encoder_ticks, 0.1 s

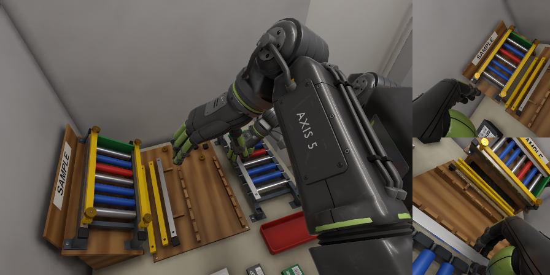R joints 24 57 -40 135 33 -71 34, 401 -192 99, 10 -4 -99, 91 42 7, 12, tips 15 33 124, 24 60 125, 7 60 125, -10 42 56, -22 41 51. L joints 124 32 -82 101 89 -97 69, 455 90 460, 0 0 -100, -100 0 0, 96, tips 15 12 123, 21 -106 124, 4 -106 125, -13 -107 122, -28 -104 102. Torso joints 464. Base. Camera 408 379 782, 14 -70 -70, -99 -13 -6
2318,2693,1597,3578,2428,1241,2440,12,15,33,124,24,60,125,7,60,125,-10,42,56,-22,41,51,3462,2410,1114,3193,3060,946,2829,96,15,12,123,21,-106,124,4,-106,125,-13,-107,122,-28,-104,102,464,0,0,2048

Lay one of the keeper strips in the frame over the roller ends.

2316,2696,1599,3573,2437,1252,2435,0,18,57,114,22,46,120,5,48,119,-10,42,56,-21,41,51,3462,2410,1114,3193,3060,946,2829,96,15,12,123,21,-106,124,4,-106,125,-13,-107,122,-28,-104,102,464,0,0,2048
